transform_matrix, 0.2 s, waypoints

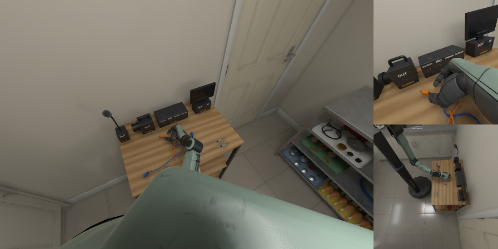R 333 -512 903, 73 11 -67, 15 -99 0, 12, tips 19 34 149, 21 78 150, 8 52 89, -13 49 79. Base. Head -71 53. Camera 54 -70 1694, 20 -57 -80, -95 -32 0
matrix: 0.664 0.145 0.733 0.333 0.096 -0.989 0.109 -0.512 0.741 -0.003 -0.671 0.903; gripper: 0.012; thumb: 0.019 0.034 0.149; index: 0.021 0.078 0.150; middle: 0.008 0.052 0.089; ring: -0.013 0.049 0.079
base: 0.000 0.000 0.000
head: -1.240 0.925

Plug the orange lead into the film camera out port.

matrix: 0.665 0.143 0.733 0.333 0.094 -0.990 0.108 -0.512 0.741 -0.003 -0.671 0.902; thumb: 0.019 0.034 0.148
